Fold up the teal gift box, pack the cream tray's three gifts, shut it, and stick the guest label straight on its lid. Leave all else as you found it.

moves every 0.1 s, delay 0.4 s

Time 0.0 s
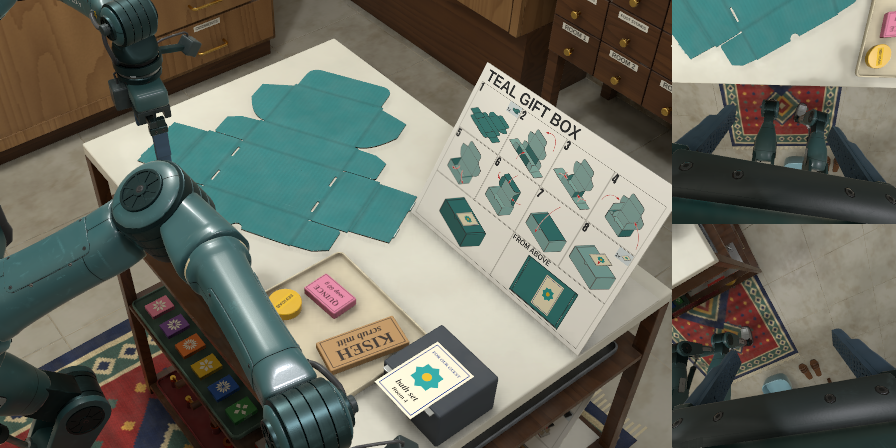C544 R489714354500600500542500409110e450660418 L424721518499600500542501409110e371674570

hold
B501502504
B504508513
B508515525
B512523537
B514529547
B516533553
B516534556
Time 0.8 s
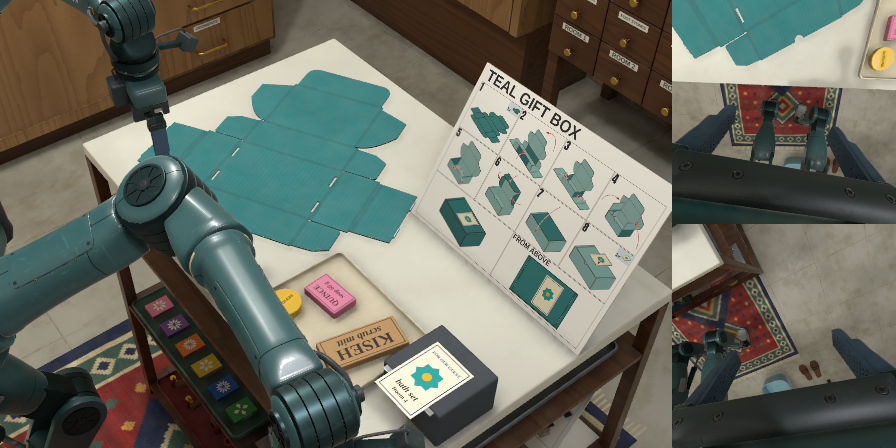C544 R493714362500600500546500411110e451660425 L422721523499600501545501411110e367674574

B516534556
B515532553
B514528545
B511522536
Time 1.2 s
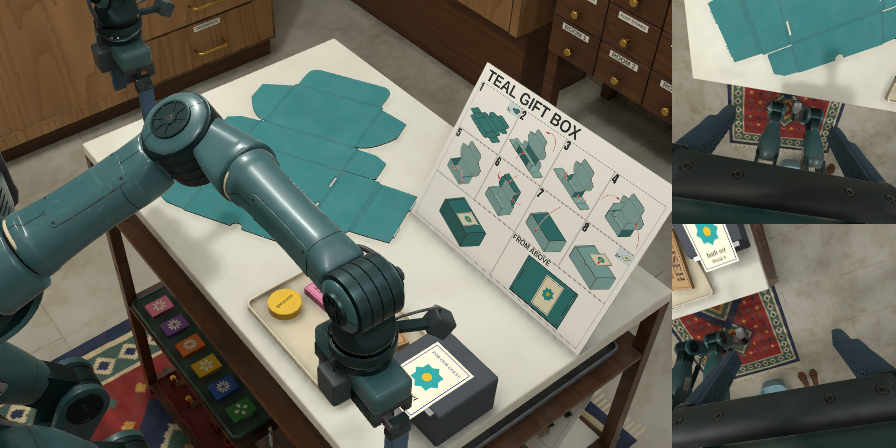C544 R504713400500600500558500419110e453660455 L409721549499600500558501419110e348674590

B507514525
B503506512
hold
hold
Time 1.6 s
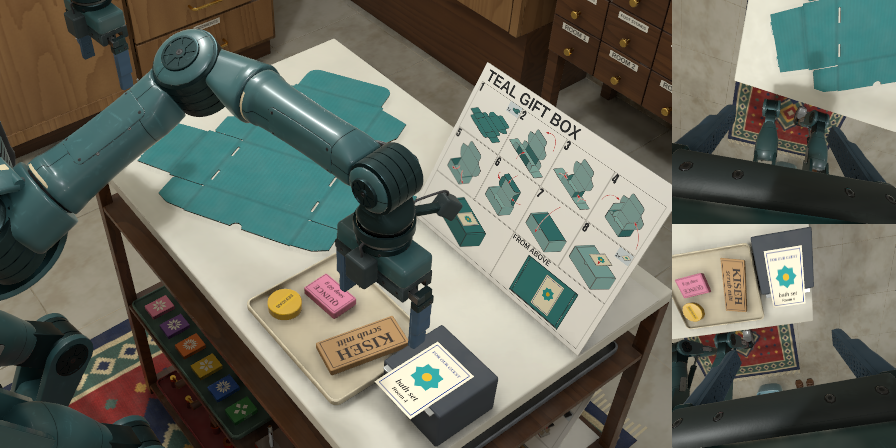C544 R508713435500600500569500428110e451660484 L395721570499600500569500427110e328674602

hold
hold
hold
L501500499
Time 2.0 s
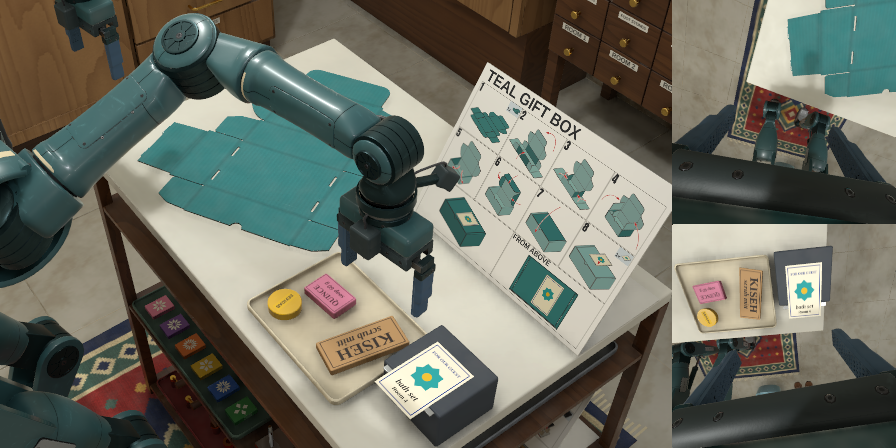C544 R509714440500600500570500429110e451660487 L392721572499600500570501429110e325674604

L502501497498498499500
L503502494495496498500
L505504490492494498500
L508504486490491498500e501501500
L509503480487488498500e499499500
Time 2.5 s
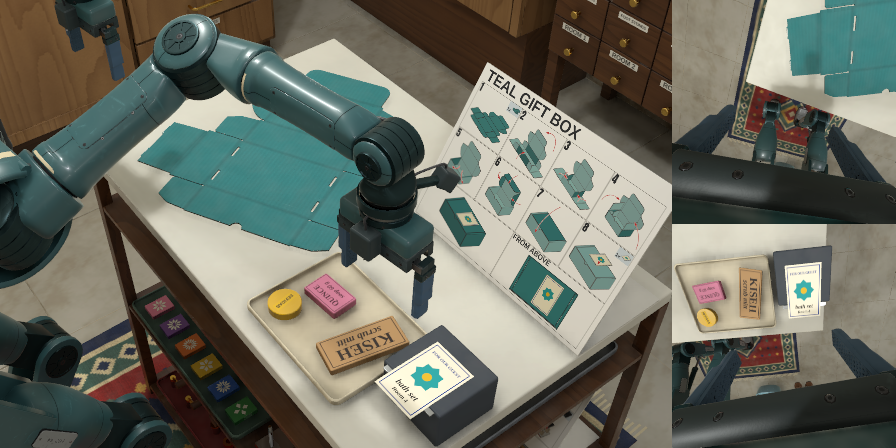C544 R509714440500600500570500429110e451660487 L393721572499600500570500429110e325674604

L509501473484485499500
L509499467481482501500e502502500
L511496464478478503500e502501500
L513493462475475505500e502501500
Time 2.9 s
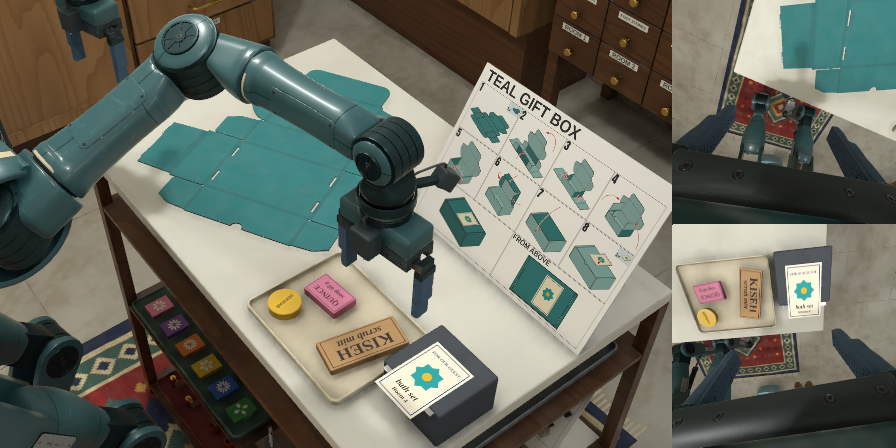C544 R509714440500600500570500429110e451660487 L395722567503599488578490438110e325675604

L515489460472473507500e503502500
L518484460470470510500e503502500
L521480462468467514500e504504500
L525476467465465518500e504504500
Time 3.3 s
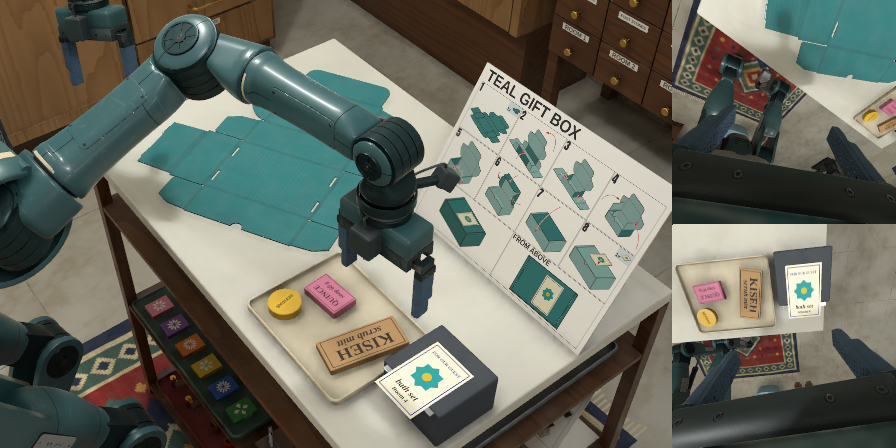C544 R509713440500600500570500429110e451660487 L399722553508592462592478467110e326675604

L529472472462463522500e504504500
L533470480460462526500e504504500
L538470488458461530500e505505500
L542473499456461533500e505505500
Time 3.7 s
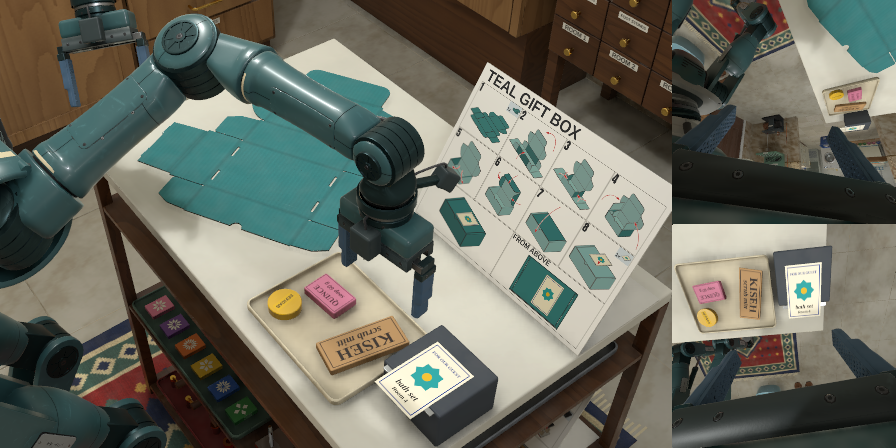C544 R509714440500600500570500429110e451660487 L407715537519570432598492519110e328676604

L544478509454461536500e505505500
L545486520453461537500e504505500
L545495529452461538500e504505500
L543506538450461540500e505506500
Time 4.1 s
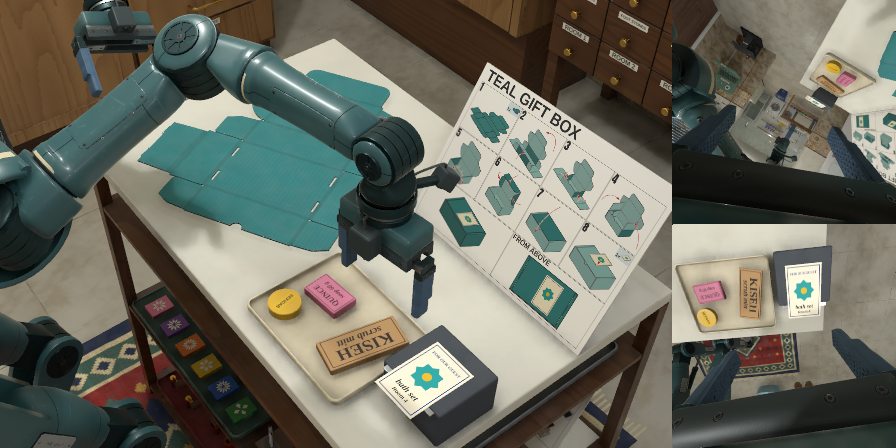C544 R509713440500600500570500429110e451660487 L422702529542537417566551556110e330678604

L537516542449462539500e506503499
L531520540450463538500
L525523537451463537500e508496497
L518526533452462535500e510496496
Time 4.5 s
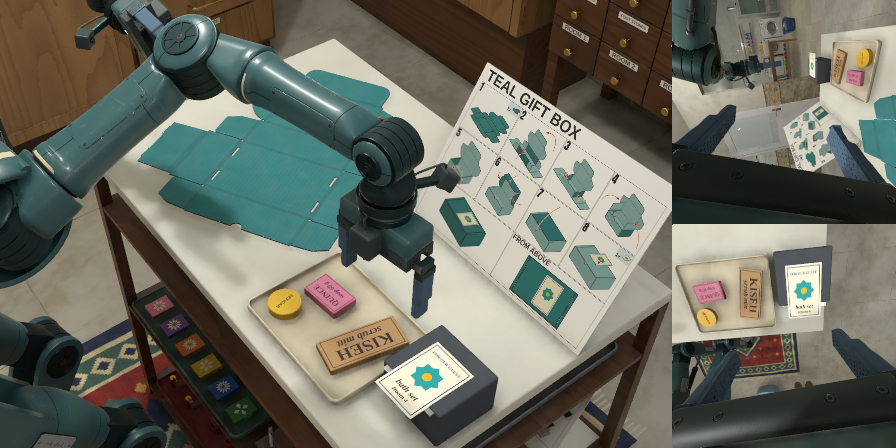C544 R509714440500600500570500429110e451660487 L441698538572516433497598519110e332679603

L509534530455461533500e510496496
L499540527457461533500e511495495
L490543522461462532500e510494495
L481545516464462531500e510495495
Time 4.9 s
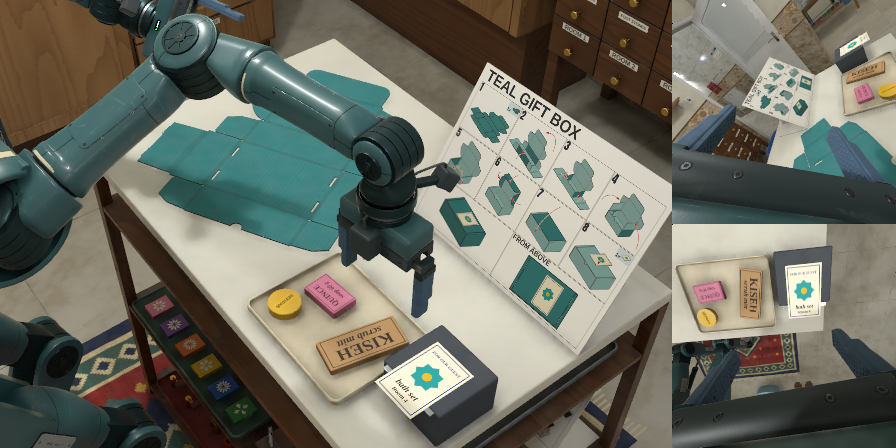C544 R509714440500600500570500429110e451660487 L453706555591524465459568439110e336678602

L474542509469463529500e510496495
L468539503474464529500e510497495
L465535497479468528500e510497495
L462530493483471527500
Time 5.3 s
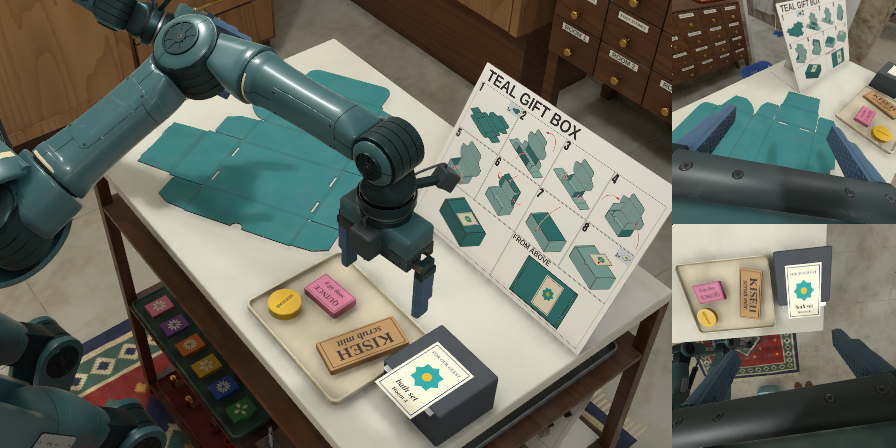C544 R509714440500600500570500429110e451660487 L452723565583555493490501400110e340676600

L461524491486473526500
L462518490489476524500
L464514489492479522500
L468510490494482519500
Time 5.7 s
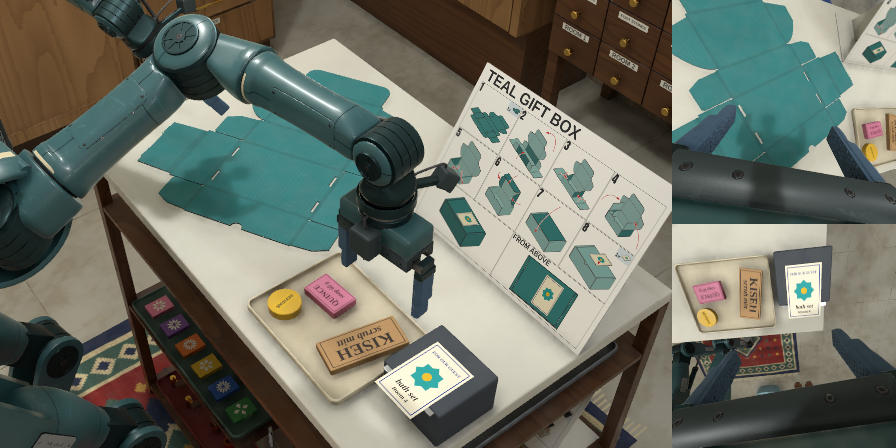C544 R509714440500600500570500429110e451660487 L438739566554584503546473415110e344675598

L472506491495485517500
L476503492497488514500
L480502493498491511500
L486501495499494508500
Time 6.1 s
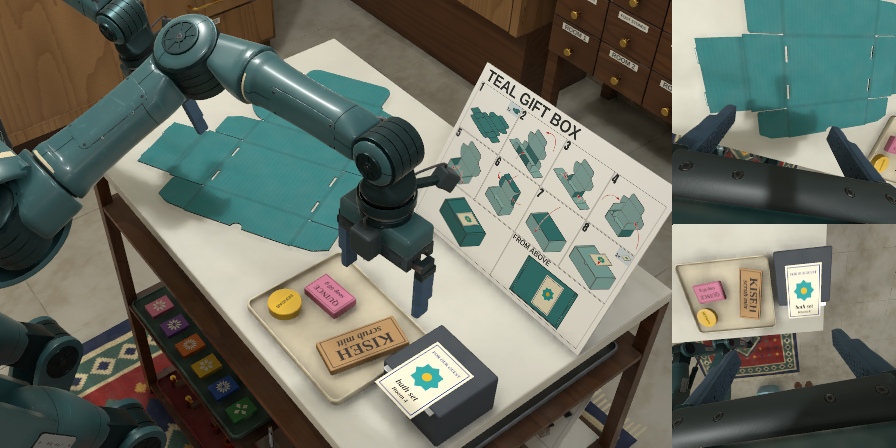C544 R509714440500600500570500429110e451660487 L422747561522597503578484440110e347675597

L492500497499496505500
L496500499
L499500500500500501500
hold
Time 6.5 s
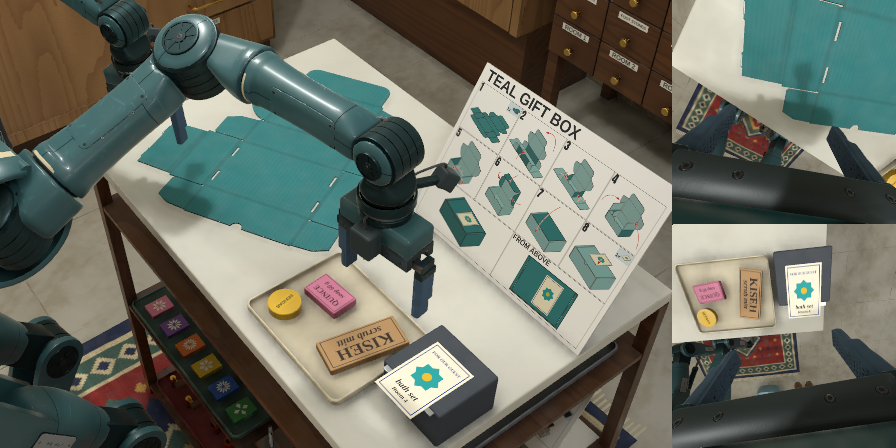C544 R509714440500600500570500429110e451660487 L413748558503600500589497455110e348674596

hold
hold
hold
hold
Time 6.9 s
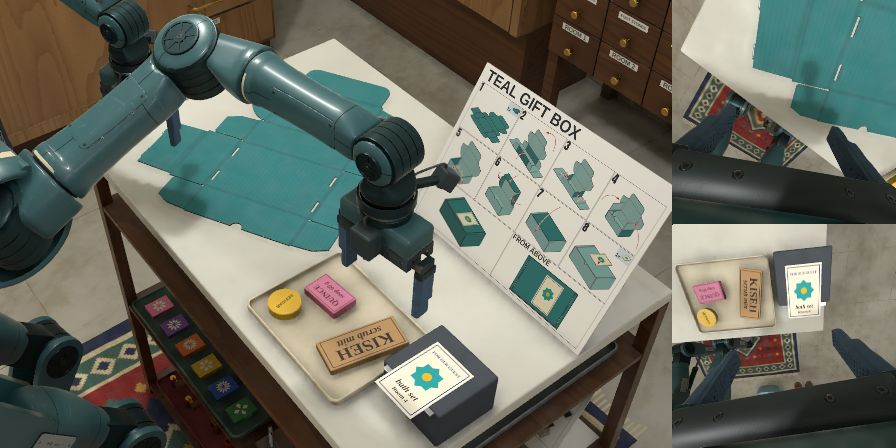C544 R509713440500600500570500429110e451660487 L411748558500600500590500457110e349674595

R500500498
R500500496498499500500
R500500492497499499500
R501500488496498499500e504508501
R501500484494497499500e506512501
R501500480493497499500e506514501
R500498477491496499500e507515501
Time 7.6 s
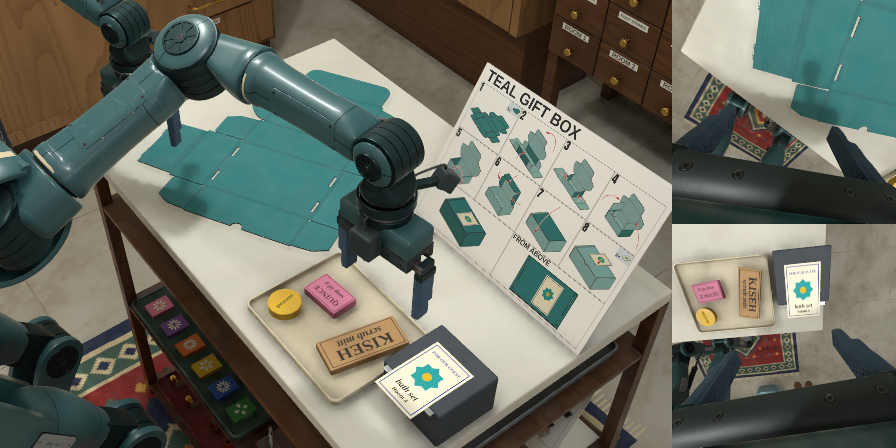C544 R509714439500600498571499430110e451661487 L411748558500600500590500457110e349674595

R500496473489495500500e507517501
R500495471488494500500e507519501
R500492469486493500500e508522500
R499488468484492500500e508523500
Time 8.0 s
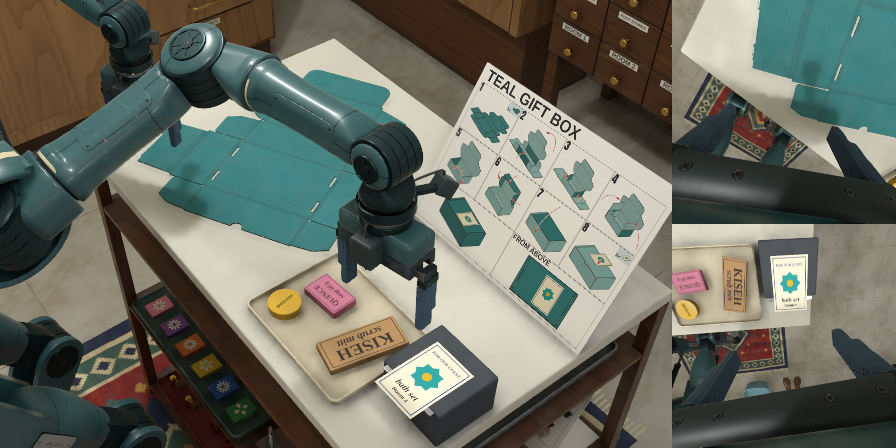C544 R509713432503599490573491433110e453666488 L411748558500600500590500457110e349674595

R499484468482490501500e508527500
R499480468480489503500e508530499
R500476469478488504500e507532498
R500471473477487505500e506533497
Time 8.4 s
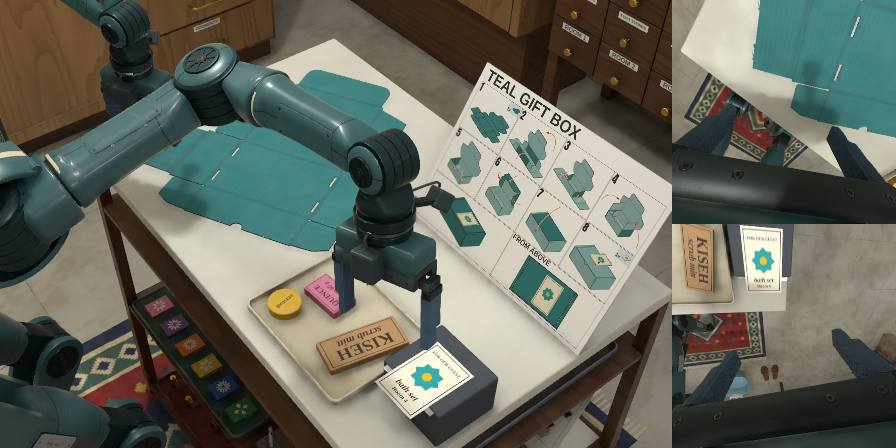C544 R509711419504596472580479443110e457675488 L411748558500600500590500457110e349674595

R501466478475486507500e506536495
R502461484472485510500e504537494 Le500503501
R504458491470485512500e503539492
R506455500468484514500e501541491
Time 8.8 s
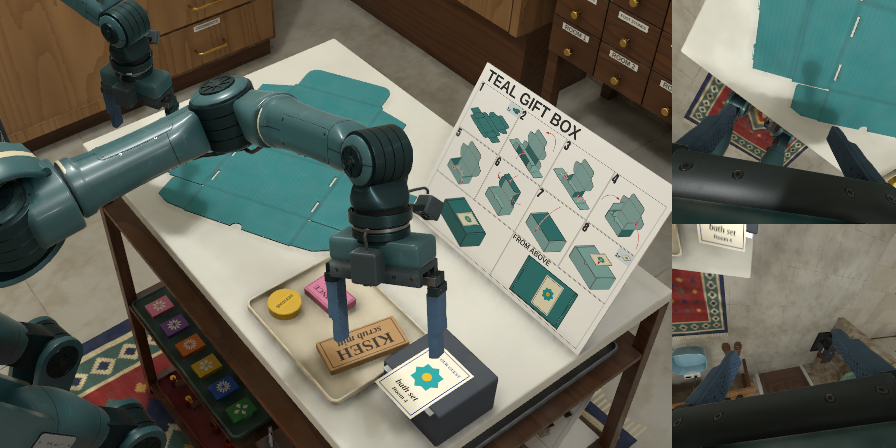C544 R509701406508584446588469465110e460688487 L411748558500600500590500457110e349674596

R509454510466484517500e500541488
R511455522465484519500e498542485
R515459535463484522500e495544483
R517464548460485525500e493545480
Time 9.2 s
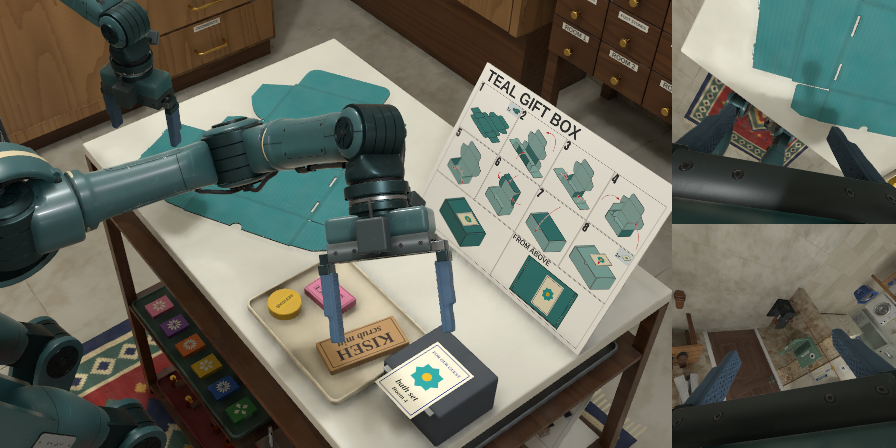C544 R510685400512557418597476498110e461704484 L411748558500600500590500457110e349675596

R518472557458487525500e491544476
R517480562456489525500e490543470
R516488564454492524500e489540463
R513496561452496521500e489536456
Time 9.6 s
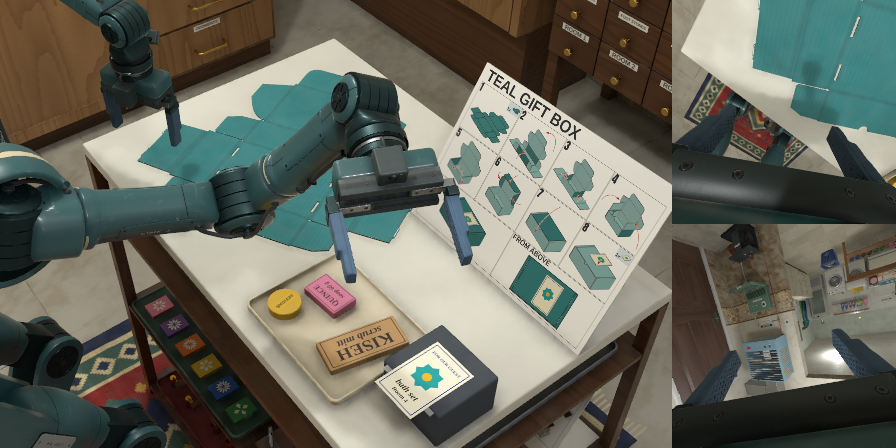C544 R515666412524514404596512525110e459722477 L411748558500600500590500457110e349675596

R510500555452498516500e489529448
R507503551451499512500e490522439
R503505549449499508500e490512432
R501509553447497504500e491502428
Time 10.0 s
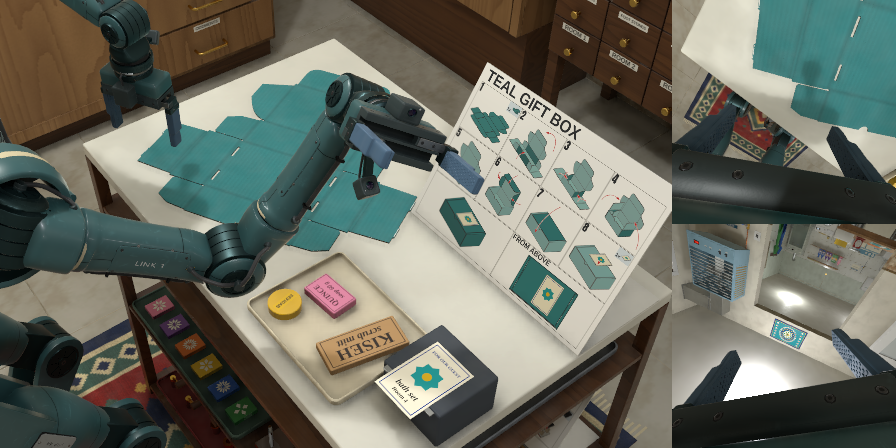C544 R522659438541464416580559514110e455738462 L411748558500600500590500457110e349675596

R499515562446494503500e492489430
R498530578444489504500e495479437
R495550596443482507500e499472450
R493565602449477511500e506474473
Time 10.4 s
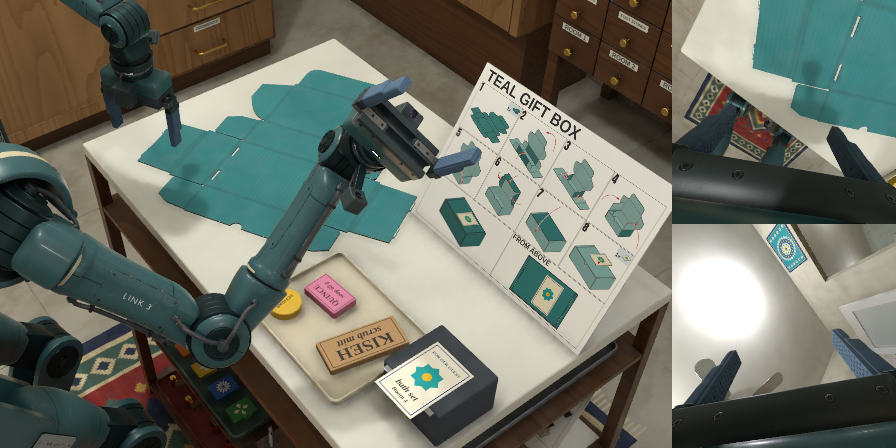C544 R524661460551424460569564467110e450744435 L411748558500600500590500457110e349675596

R490567598458474514500e512480495
R485563591466473516500e516485510
R479556584471474517500e517487519
R473549574473476516500e518485522
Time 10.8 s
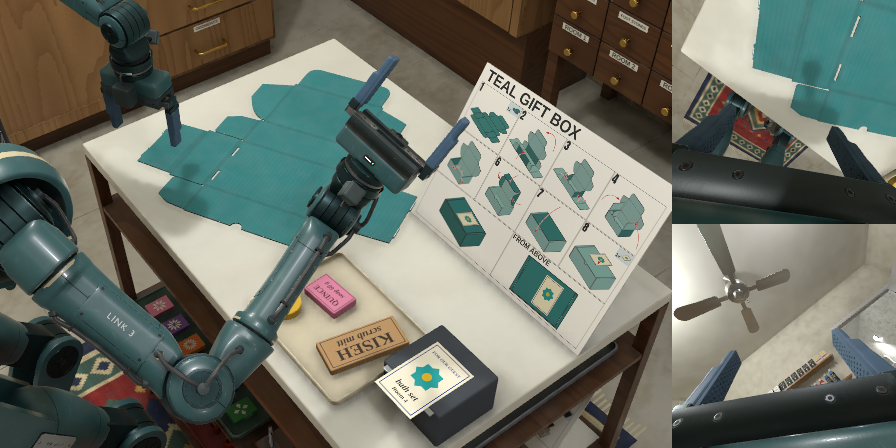C544 R523678495557426535575531442110e450735416 L411748558500600500590500457110e349675596

R469545564474477515500e517484524
R467544553474479513500
R466543543473481512500e516481522
R468541532472484510500e515478521
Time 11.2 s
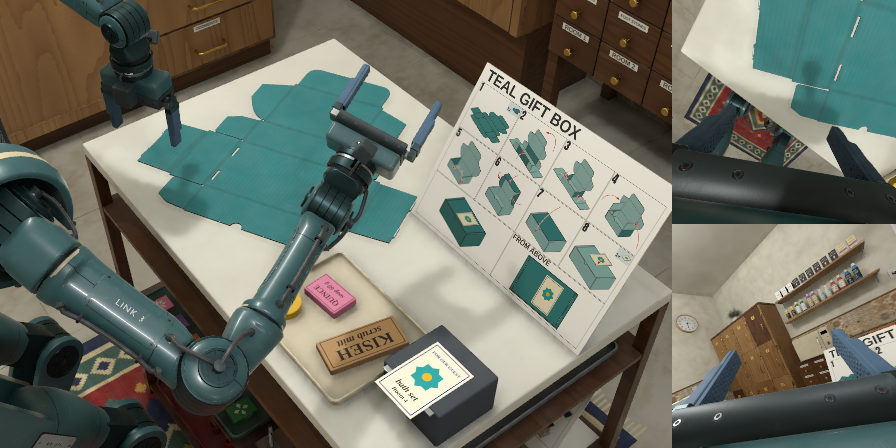C544 R516704533547467582588525460110e457730422 L411748558500600500590500457110e349675596

R470540522472486509500e514477520
R473538512472487508500e512477519
R478536503472489507500e511475517
R482532494472491505500e509476516
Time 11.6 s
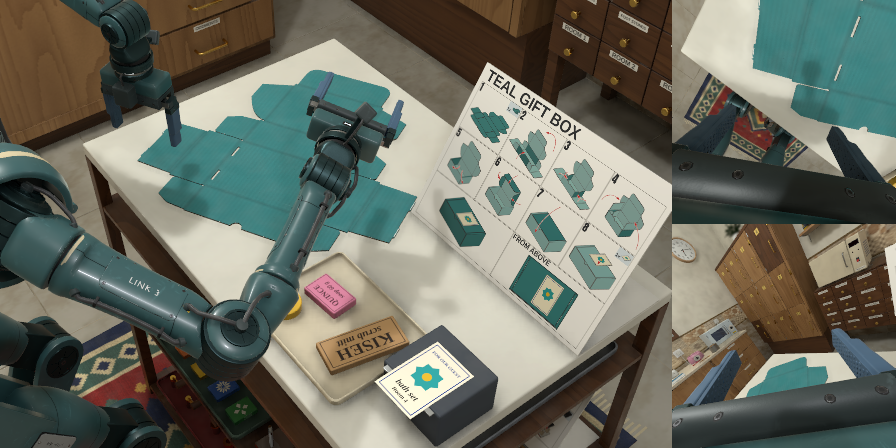C544 R501723554522509597593529476110e463723432 L411748558500600500590500457110e349675596

R487530487472493503500e507477513
R492524481473495503500e506477512
R496520477474497502500e505476510
R500516474476498501500e504478509
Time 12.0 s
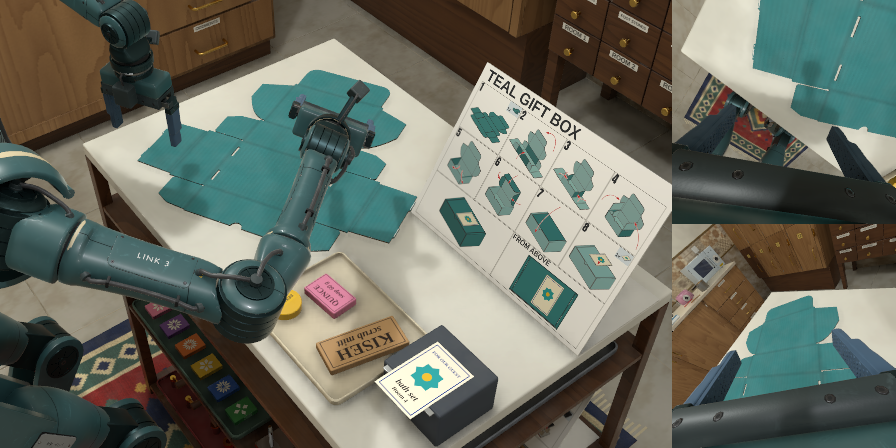C544 R491740558503549587594530481110e467713439 L411748558500600500590500457110e349675596

R503512471477500501500e503478507
R505507469478501500500e503478508
R507503469479502500500e502479508
R507500470481502500500e501482505
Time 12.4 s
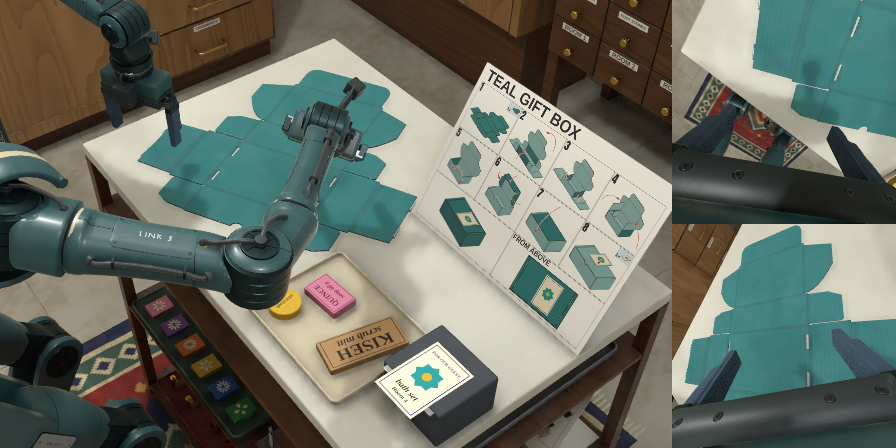C544 R488750550495578562594524476110e470704443 L411748558500600500590500457110e349675596

R507498471482502499500e500482505 Le500498500
R508497472484503499500e500485504
R508495475486503499500e500487504
R507495477488503499500e499486501
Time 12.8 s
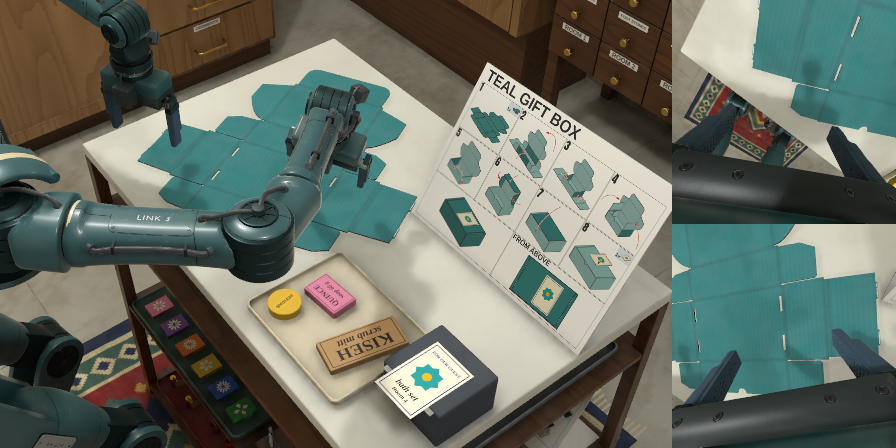C544 R490752537496593535593516468110e470695445 L411748558500600500590500457110e349675596

R506494480489503499500e499488502
R505494483491503500500e499491501
R504495487493502500500e499492501
R502496490495502499500
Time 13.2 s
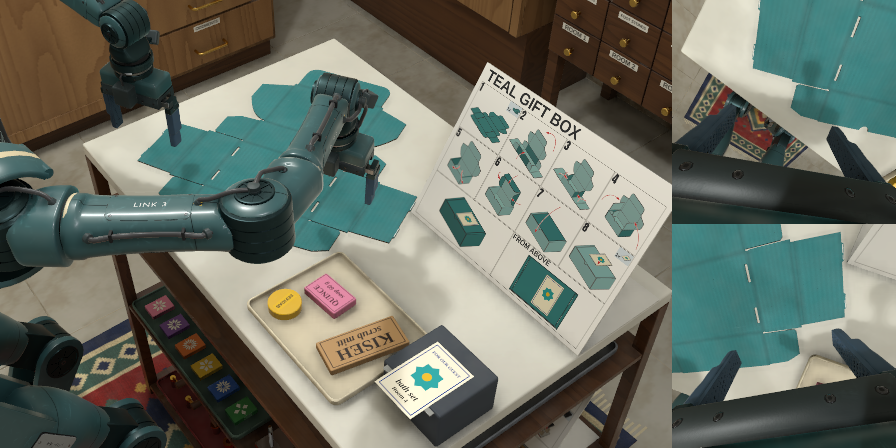C544 R493751525498599514592507462110e470689446 L411748558500600500590500457110e349675596

R501497494496501499500
R501498497
hold
hold
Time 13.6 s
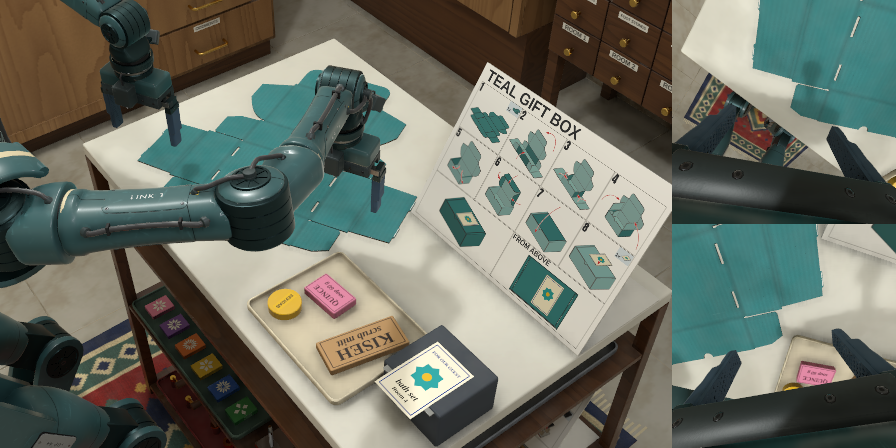C544 R495749519500600503591501458110e470686447 L411748558500600500590500457110e349675596

R500508500500500500460 L500508500500500500460
R500515500500500500460 L501516500500500500460
R500519500500500500460 L501520500500500500460
R500519500500500500460 L501519500500500500460
